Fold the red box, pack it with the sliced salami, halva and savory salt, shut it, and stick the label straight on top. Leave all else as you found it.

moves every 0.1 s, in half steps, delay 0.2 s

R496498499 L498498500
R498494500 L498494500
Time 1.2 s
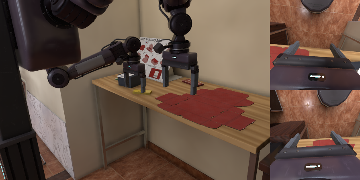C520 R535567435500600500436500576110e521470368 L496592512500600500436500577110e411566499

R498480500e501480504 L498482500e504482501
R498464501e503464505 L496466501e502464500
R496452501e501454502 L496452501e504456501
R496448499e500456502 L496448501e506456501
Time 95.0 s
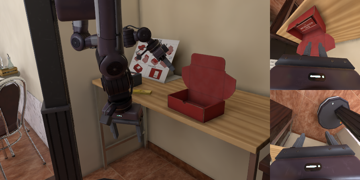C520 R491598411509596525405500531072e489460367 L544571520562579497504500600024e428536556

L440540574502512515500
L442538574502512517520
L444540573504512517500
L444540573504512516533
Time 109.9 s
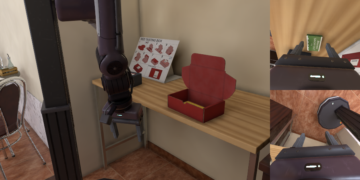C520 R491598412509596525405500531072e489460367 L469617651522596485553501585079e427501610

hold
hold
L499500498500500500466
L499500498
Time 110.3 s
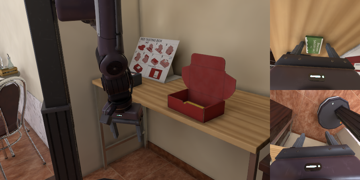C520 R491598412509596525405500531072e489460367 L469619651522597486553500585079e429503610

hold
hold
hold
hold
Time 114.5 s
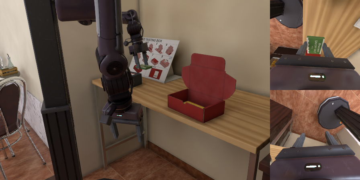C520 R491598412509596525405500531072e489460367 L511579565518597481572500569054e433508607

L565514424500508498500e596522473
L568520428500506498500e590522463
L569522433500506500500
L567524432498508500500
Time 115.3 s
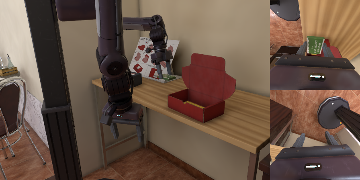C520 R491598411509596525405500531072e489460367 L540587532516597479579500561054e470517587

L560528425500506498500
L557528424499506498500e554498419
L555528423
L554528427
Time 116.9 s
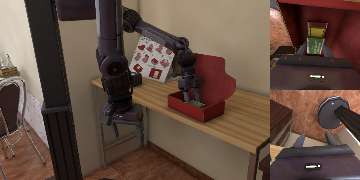C520 R491598411509596525405500531072e489460367 L565612503515596478583500556054e492514550

L497496503
L497496505
hold
hold
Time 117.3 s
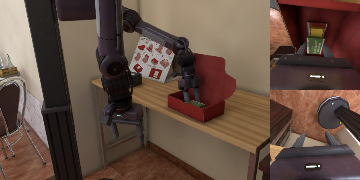C520 R491598411509596525405500531072e489460367 L565611503515596478583500556054e492514551

hold
L496498501500500500513
hold
hold
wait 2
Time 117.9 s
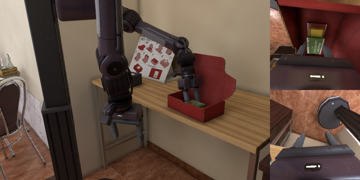C520 R491598411509596525405500531072e489460367 L565612503514597478583500556054e492514551

hold
L496488501
L494464499
L493444496
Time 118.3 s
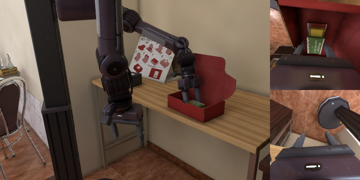C520 R491598411509596525405500531072e489460367 L565611503514597478583500556067e492514552

L490436498
L480440507
L455448532
L433452551
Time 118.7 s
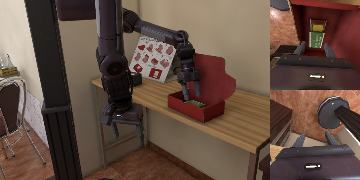C520 R491598412509596525405500531072e489460367 L563599503515596478582500557067e489516559

L425454559500500500500
L425454559
L425456559e453500564
L438464548e467490558
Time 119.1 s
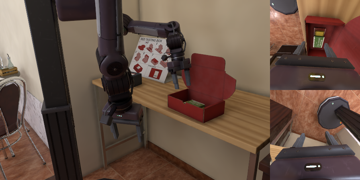C520 R491598412509596525405500531072e489460367 L550589513515596478582499557067e477520576

L464482526e488490532
L488496507e500496506
hold
hold
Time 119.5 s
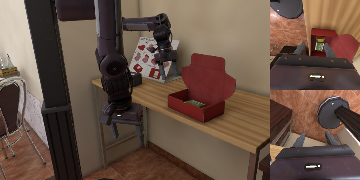C520 R491598412509596525405500531072e489460367 L540583522515596478582500557067e472518584

hold
hold
B501498505
B502495514
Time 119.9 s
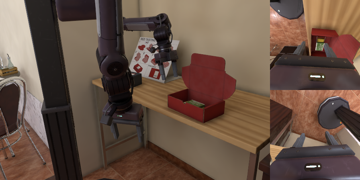C520 R491598411509596525405500531072e489460367 L540583521515597478582500557067e472518584

B503490526
B504486538
B506483549
B508480557
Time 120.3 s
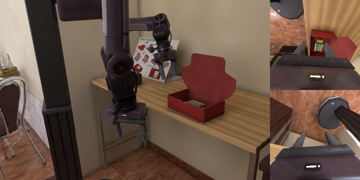C520 R497598412507596525403501526072e501460368 L539583525516597479579500561067e467518583

B509477564
B509475570
B510473574
B510473576
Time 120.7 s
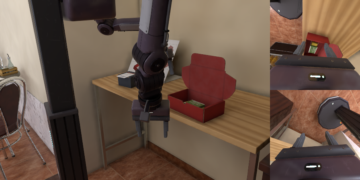C520 R517598417503596526400500508072e529460374 L538583535519597483567500575067e455518578

B510473576
B510474574
B510475570
B509477565
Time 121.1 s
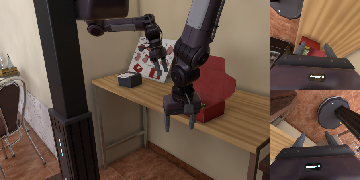C520 R539598427496596526401500485072e562460389 L532583547523597487548500588067e442518570

B507480557
B506483548
B505486537
B503490526
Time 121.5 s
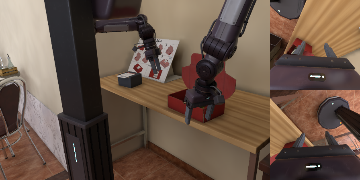C520 R556598440491596525406500466072e583460405 L526583556525597492530500595067e433518562

B501495515
hold
hold
hold
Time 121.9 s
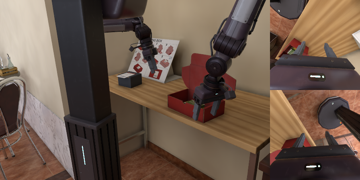C520 R561598445490596524408500460072e589460410 L523583559525597494523500597067e431518559

hold
hold
R523466506502498499490 L519490488501510496487
R547434512507494496481 L536482478502520490475
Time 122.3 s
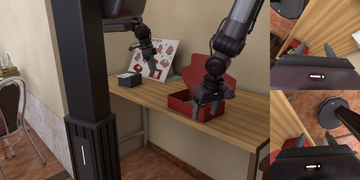C520 R561598444490596524408500460072e589460410 L523583559525597494523500597067e431518559

R557428519510492494500 L541478475505524489500
R561436530510494494474 L539476475505526489466
R564446541507494496500 L541476477502526490500
R564454547507494496500 L543476478502524490480
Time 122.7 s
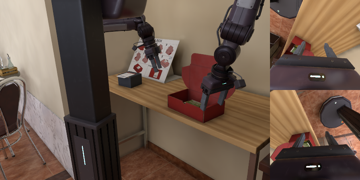C520 R571586448492595529410506456069e585445407 L531579554530595492537496593059e436518560

R564458556509494496500 L544474480505524489500
R558460562510492494500 L544474480505524489500
R554462565510492494500 L542474482503524488500
R551462569509494496500 L542474482503524488500
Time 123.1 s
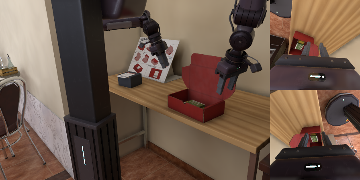C520 R586576459493594534413511452046e582440406 L541574550535593488554490584032e443516560

R550462571507494496500 L544478482504524491500
R550464572508494494500 L543480478504524491500
R552464571510494494500 L544482474503524488500
R549468568510494494500 L542484473503524488500
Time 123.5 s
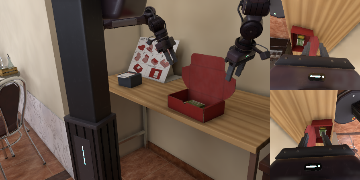C520 R598568474495592540416518449046e583443406 L551569546540590484568483572032e450514561

R543498558508494494500 L542484473503524488500
R533528548507494496500 L538486472504522491500
R518526527505496497500 L523490483503514495500
hold
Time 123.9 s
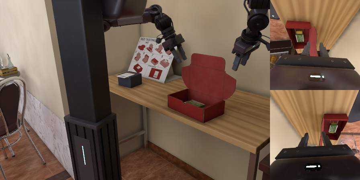C520 R609565488496589545419524446046e587451409 L561566540543587478578476558032e458511559

R496498499 L494498499
hold
hold
hold
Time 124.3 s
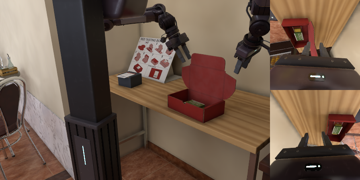C520 R611568491496588547420526445046e588453409 L564565539544587477580474554032e458511559

R498500500
L498500500
hold
hold
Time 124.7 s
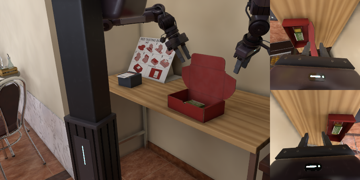C520 R611568491497588547420526446046e588453410 L564566539544587477580474554032e459511559

L496498499
hold
L500510494495500497500
L504530483489502493500
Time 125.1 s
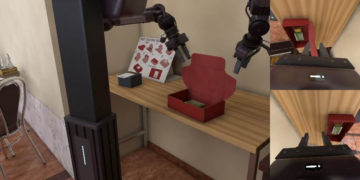C520 R610568491497588547420526446046e588453409 L563566539544587477580474554032e459511559

R489496493 L504544474486504490494
R473492483 L502546468485506488500
R463490476 L497544464485506488482
R461488474 L495540462485504488500
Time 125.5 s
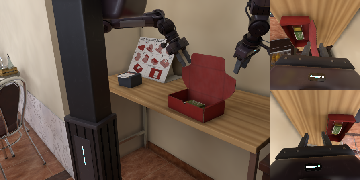C520 R609567490496588547420526446046e587451409 L565573534547582469580475555032e456515556

R472508480 L495530470488502491470
R493542496 L496514484
R508566508
R512572511
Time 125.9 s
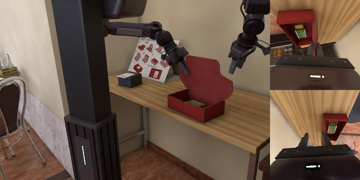C520 R603568486497588547420526446046e587450409 L564581528552575460580475555003e454519553

R501556502
R483530487
R469512478500500500500 L499502498500500498500
R464506480502498500500
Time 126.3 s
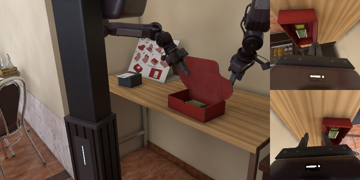C520 R604582487496588547420526446046e590459412 L565581528552575459580475555003e454519553

R464506487503498503500
R464508495505498503500
R460508504509496506500
R456508511512496509500
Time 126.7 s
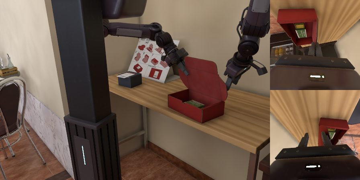C520 R598584484495587549420526446046e590458411 L564581527552575458581474553003e454519553

R456506520514496512500
R463504526515494512500
R474498530518494511500
R481496532518494511500
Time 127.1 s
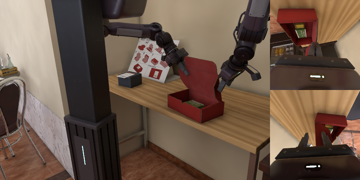C520 R590585486488582556420525445046e591462412 L564581527551575458581475554003e454519553

R484498529517494513476
R486502523519494513500
R489506518518496511460
R494504515515496508460
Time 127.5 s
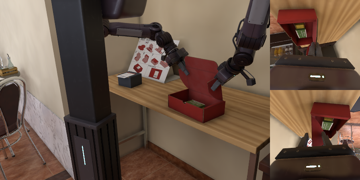C520 R587585492478572565420525445046e591467414 L565581528552575459580475554003e454519553

R501502511509498504463
R502502507503500503500
R496504501 L498502500500500500523
R498504501
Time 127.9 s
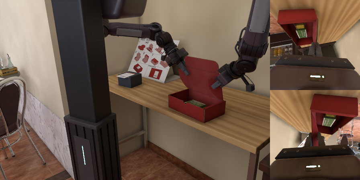C520 R587586496473564571420527445008e591471415 L564581528552575459580474554003e454519553

hold
hold
hold
hold
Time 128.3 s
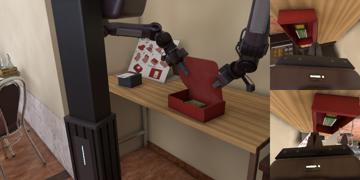C520 R587586496472564571420526445007e591471415 L564581528552575459580474554006e454519553

hold
hold
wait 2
L488486507505498503500
L472464520514494510500
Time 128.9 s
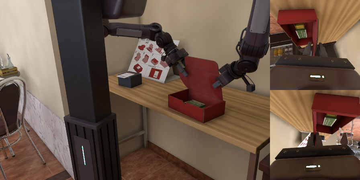C520 R587586496472564571420526445007e591471415 L565581527552575459580474555026e454519553

L462450529521494514500
L459446533525494517500
L475454535519494513520
L504470540510496509500
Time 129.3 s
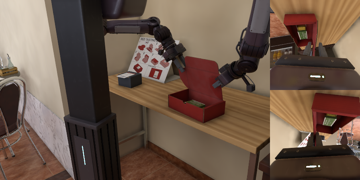C520 R587586496472564571420526445007e591471415 L559573532547583471580474554026e451516558

L522482543505498505500
L528482544503500503500
L520486534
L509492515
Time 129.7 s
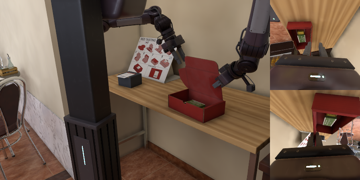C520 R587586496472564571420526445007e591471415 L560567541543588479580474555041e457511560

L500496502502498500500
L496498499
L496500499500500500500
L498500500
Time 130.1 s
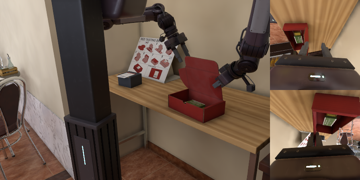C520 R587586496472564571420526445007e591471415 L563566544542588480580474555046e459510561

hold
hold
hold
L503530503
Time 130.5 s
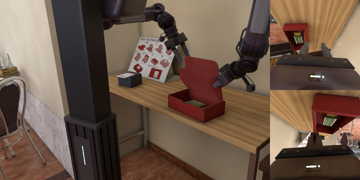C520 R587586496472564571421526445007e591471415 L563566544542588480580474555046e459510561

L509560506
L508572508
L507566506
L489544495
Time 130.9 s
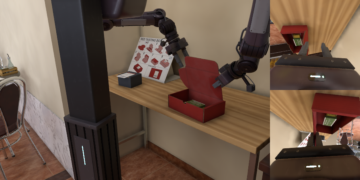C520 R587586496472564571421526445007e591471415 L565576546542588480580475555046e460511558

L473520485
L468510480499500498500
L473510475497502497500
L479508470495502497500
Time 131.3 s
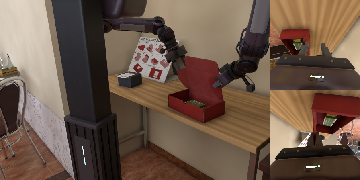C520 R587586496472564571421526445007e591471415 L561583543543588479580474555045e456514557

L482508465493502496500
L489508460489504493500
L499508454488506491500
L506504458486506490500
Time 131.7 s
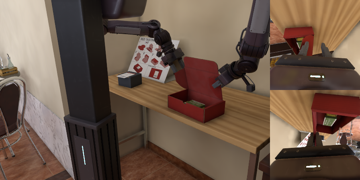C520 R587586496471564571421526444007e591471415 L558585537546585474579474555045e451518556

L512502462484506490500
L520498470483506487500
L523498475483506487476
L518500478481506487500
